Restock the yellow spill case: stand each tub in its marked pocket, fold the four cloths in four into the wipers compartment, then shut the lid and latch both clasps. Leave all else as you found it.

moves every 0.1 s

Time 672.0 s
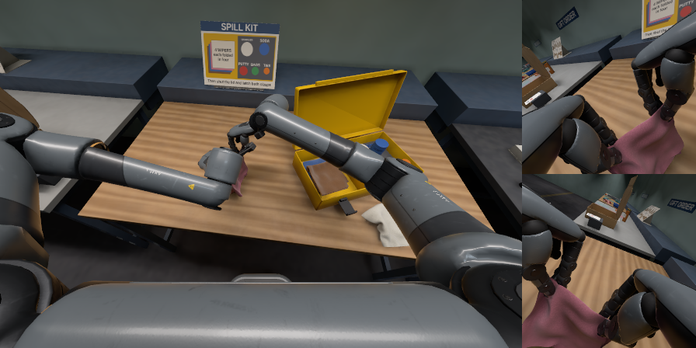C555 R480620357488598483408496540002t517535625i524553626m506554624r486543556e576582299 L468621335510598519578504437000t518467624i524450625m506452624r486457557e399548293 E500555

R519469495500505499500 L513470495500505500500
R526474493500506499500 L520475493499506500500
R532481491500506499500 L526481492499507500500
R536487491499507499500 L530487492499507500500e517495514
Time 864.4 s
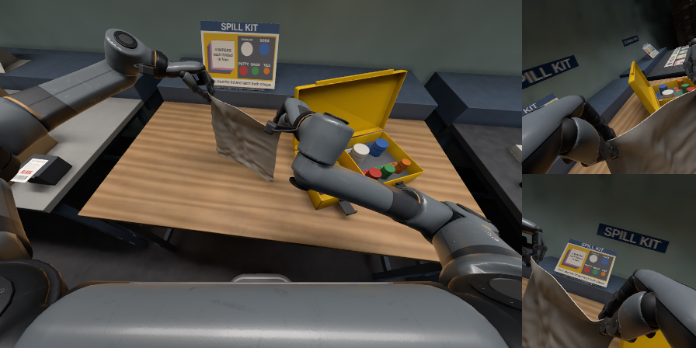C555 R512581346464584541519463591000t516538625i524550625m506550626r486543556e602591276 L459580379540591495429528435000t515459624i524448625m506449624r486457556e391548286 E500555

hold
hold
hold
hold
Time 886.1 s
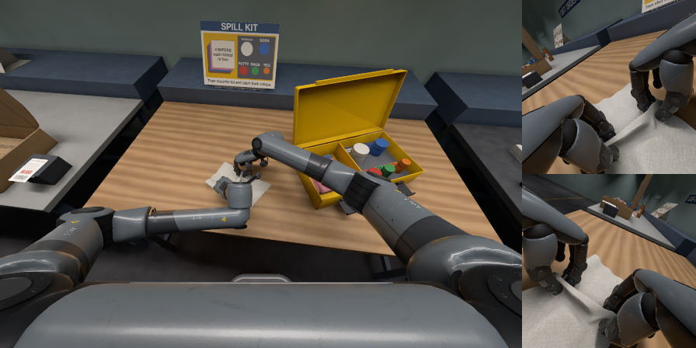C555 R480658358489597480405496530000t518540622i524557624m506556623r486542556e565591297 L471660337509597521582505442002t518461622i524443624m506443624r486458556e407596276 E500555

R501496501 L500495500t501487496
R501495501 L500494500
R500494500m500495498 L499494500m500506498
R500493500 L499494500i499508497
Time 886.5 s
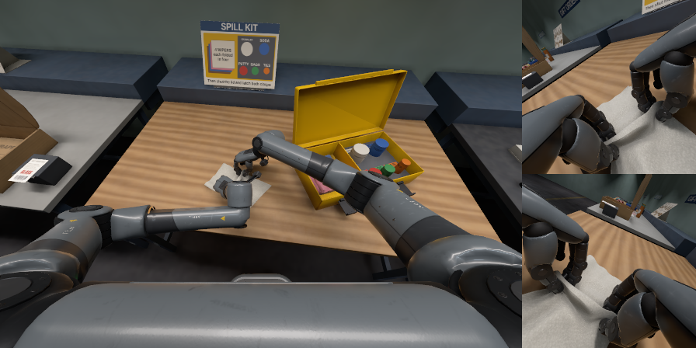C555 R481657358489597480405496530000t518540622i524557624m506555623r486542556e566590296 L471658336509597521582504442001t518460622i524442624m506444623r486458556e406595277 E500555

R500494500i499492498 L500495500t501487495i499509497m500507497
R500494500 L500495500
R500494500m500495498 L500494500
R500494500t501512496i499492497 L500494500
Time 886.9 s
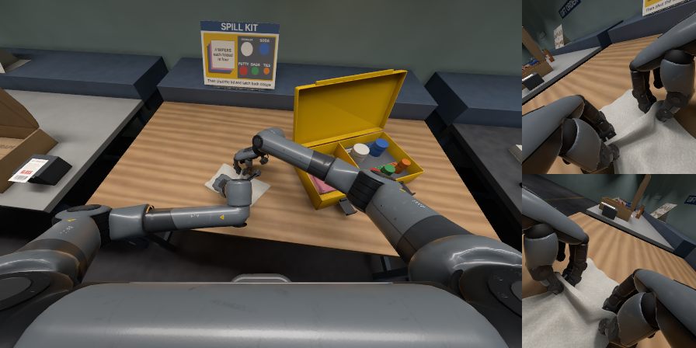C555 R481654358489597480405496531000t518539622i524556625m506555623r486542556e567590297 L471656336509597521582505442001t518461623i524443624m506445624r486458556e406595277 E500555

R500493500m500494498 L500493499
R500492501i499491497 L500491499
R500490501t501513495 L500489500
R501487500e506493504 L500488500
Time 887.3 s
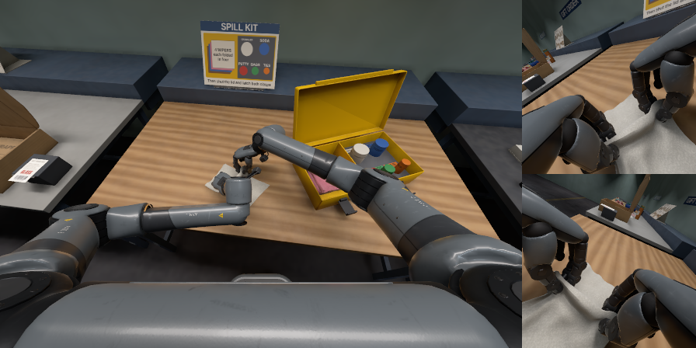C555 R481651358489597480405496531000t518539622i524556625m506554623r486542556e568589297 L471652336509597521582505442001t518461623i524442625m506445624r486458556e405594277 E500555

R501486500 L500487499
R500487500 L500486499e497495504
R500487500 L500486499e497494504
R500486500 L499487500
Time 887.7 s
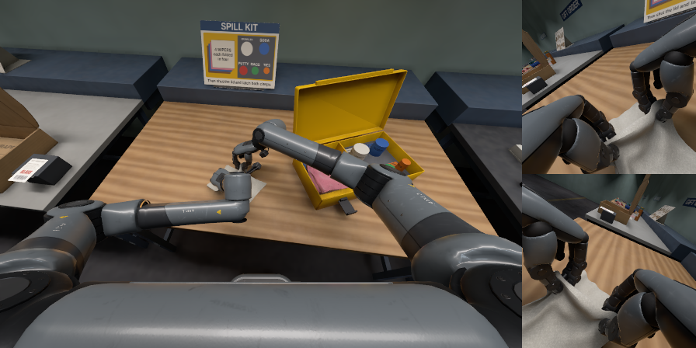C555 R481645358489597480405496531000t518539622i524556625m506554623r486542556e571586298 L471646336509597521582505442001t518461623i524442625m506445624r486458556e404592278 E500555

R500487501 L500488500
R500490500 L500490499
R500494500
L500498500
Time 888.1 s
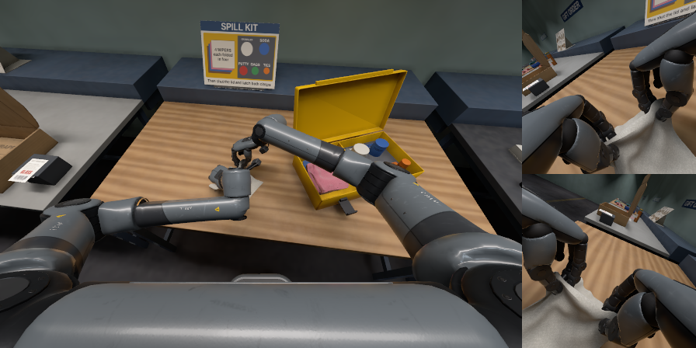C555 R481640358489597480405496531000t518539622i524556625m506554623r486542556e572585299 L471642336509597521582504442001t518461623i524442625m506445624r486458556e404591279 E500555

hold
hold
R501496500 L500496499
R502491500500501500500 L500491499500501500500
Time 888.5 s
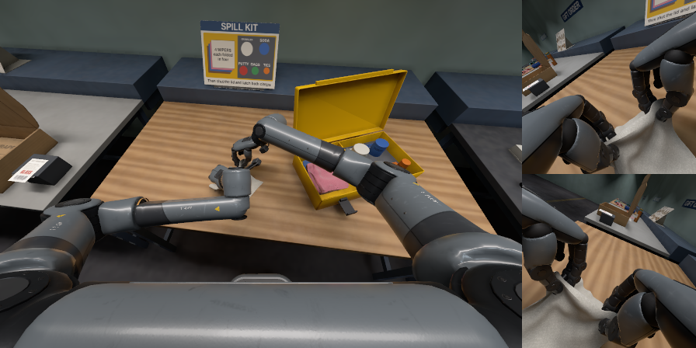C555 R481640358489597480405496530000t518539622i524556625m506554623r486542556e572585299 L471641336509597521582504442001t518461623i524442625m506445624r486458556e404591279 E500555

R502485500500502500500 L500485499500502500500
R503480500500502500500 L500480499500502500500
R504474500500503500500 L500474499500503500500e495490505
R504470500500503500500 L501470499500503500500e495488506
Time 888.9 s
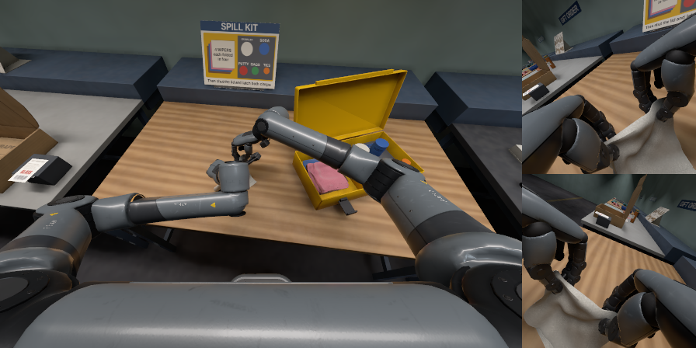C555 R482631357489597480406496534000t518539622i524556625m506554623r486542556e575582299 L471633336510597521580504440001t518461623i524442625m506445624r486458556e402588280 E500555

R505467500500504500500 L501468498500504500500e496489505
R507466499500504500500 L502467498500504500500e497490505
R512467497500505499500 L506468497500505500500e501491508
R517469496500506499500 L511469496499505500500e504492510
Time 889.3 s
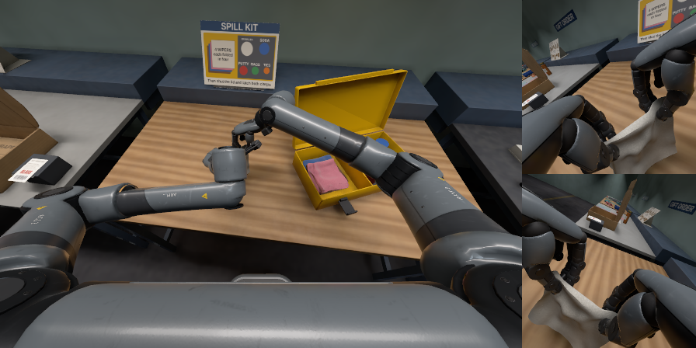C555 R484617356488597481408496539000t518539622i524556625m506554623r486542556e582578299 L473619336512597520576504435001t518461623i524442625m506445624r486458556e401584282 E500555

R524474494500506500500 L517474495499506500500
R529478492500507500500 L522479493500507500500e512493515
R533484491499507499500 L526484492500507500500e513486520
R535488491499507499500 L528488492499507500500e514484521
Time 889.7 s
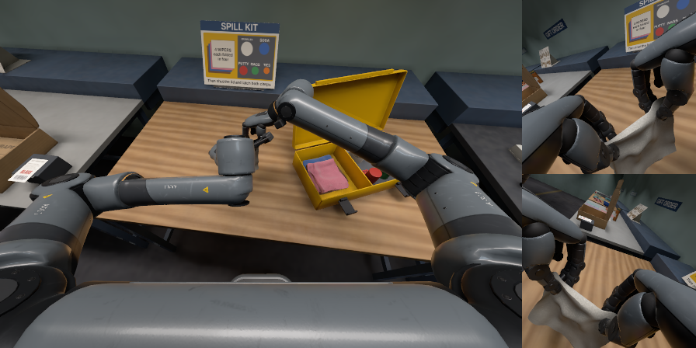C555 R495608353486597483412496548000t518539622i524556625m506554623r486542556e593575295 L482609334514597519569504428001t518461623i524442625m506445624r486458556e405580289 E500555

R535491490499507499500 L529491492499507500500e517485520
R536492489499507499500 L529491492499507500500e518487519
R536491489499507499500 L529491491499507499500e519488517
R536491489499507499500 L529491491499507499500e520491515
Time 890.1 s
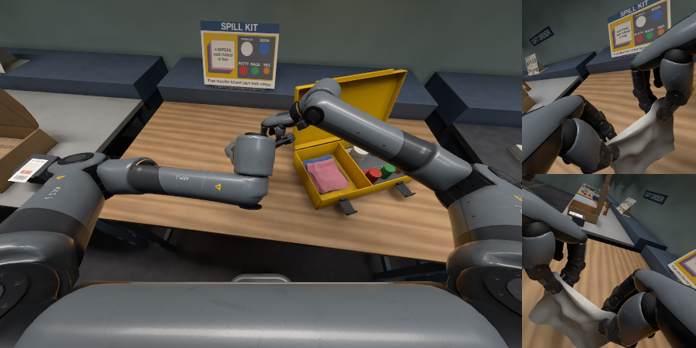C555 R508605349485597483417497556000t518539622i524556625m506554623r486542556e606573286 L493606331515597516562503422000t518461623i524442625m506445624r486458556e413574297 E500555

R535491489499507499500 L529491492500507500500e521490515
R535491489499507499500 L530492492500507500500e522491514
R536492489499507499500 L530493492499507499500e522484514
R536493489499506499500 L530493492499507499500e521476515
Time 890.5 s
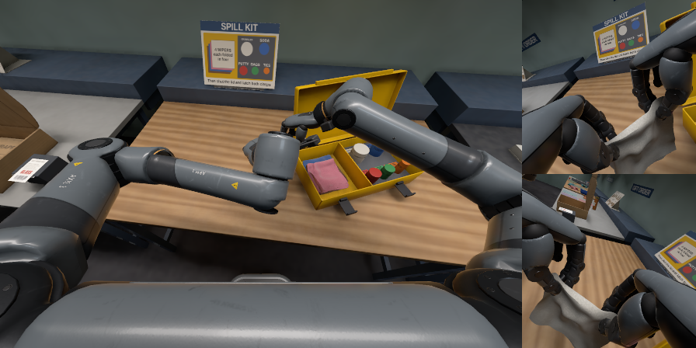C555 R522601344484597484423498564000t518539622i524556625m506554623r486542556e616568275 L506603327518597514554502416000t518461623i524442625m506445624r486458556e423569303 E500555

R535494489499506499500 L531494492499507499500e522471515
R535494489500507499500 L531495492499507500500e523468514
R536496489499507499500 L531496492499507499500e524466512
R536497489499506499500e514472470 L531497492499507499500e524466509
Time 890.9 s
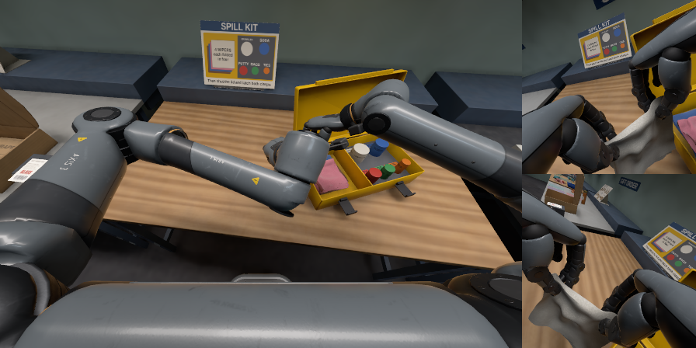C555 R539598338483597485431499573000t518539622i524556625m506554623r486542556e625559262 L521600324520597511545501410000t518461623i524442625m506445623r486458556e433556310 E500555

R536497489499506499500 L531497493499507499500e524474506
R536498490499507499500 L531498493499507500500e527485504
R535500489499506499500 L531500493499506500500e526497502
R536500489499506499500 L531500494499506499500e526499501
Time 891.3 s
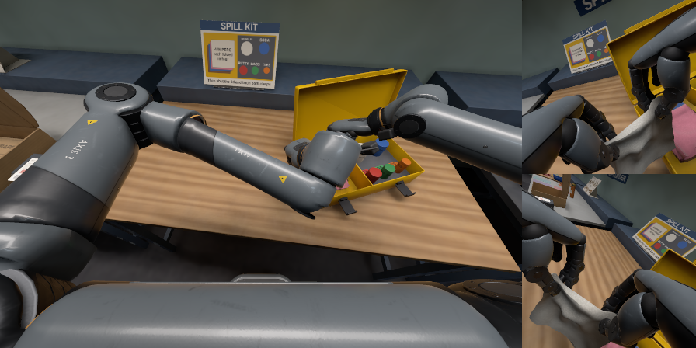C555 R554598334482597486438501579000t518539622i524556625m506554623r486542556e628544248 L534599321521598508536500407000t518461622i524442625m506445623r486458556e444549312 E500555

R536500489499506500500 L531500494499506499500
R534501489498506500500 L531501493499507499500
R534499490499506499500 L531500493499507499500
R535499490499506499500 L531500494499506499500
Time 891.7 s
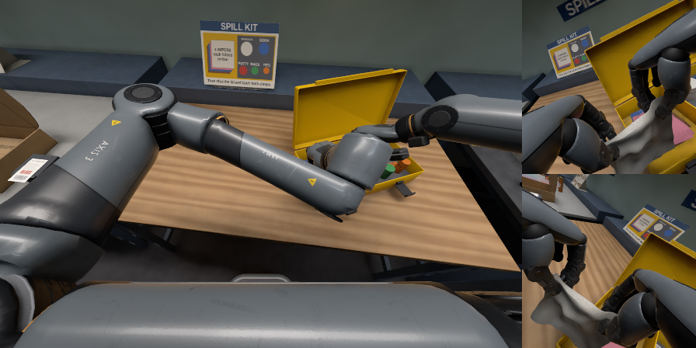C555 R567598330481597485445502583000t518539622i524556625m506555623r486542556e620515240 L546599319522597505528498404000t518461622i524442625m506445623r486458556e455549311 E500555

R536498490499507499500 L532500494499506499500
R537499490499507499500 L534501494500507499500e525498495
R537500489499506499500e495491485 L534501494500507499500e524496495
R536501489499506499500e498500483 L532501494499506499500
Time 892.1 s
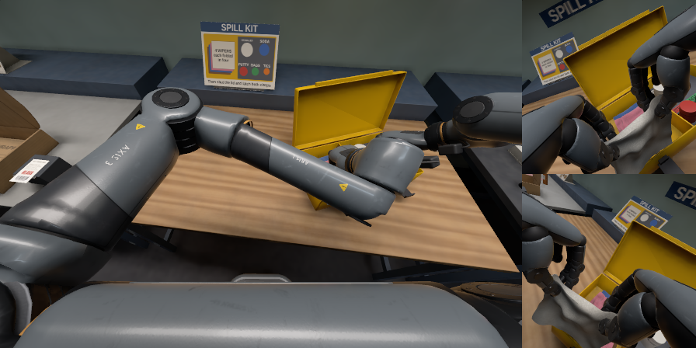C555 R582599325481597487453503588000t517539622i524556625m506555623r486542556e616508234 L560600316523597502519497402000t518461622i524442625m506445623r486458556e466549309 E500555

R531506490498506499500e500504487 L528506494498505499500
R527510492498505499500 L524510496499505499500
R517515495498503499500 L515516498499504499500
R509518498498501499500 L506518500498502499500
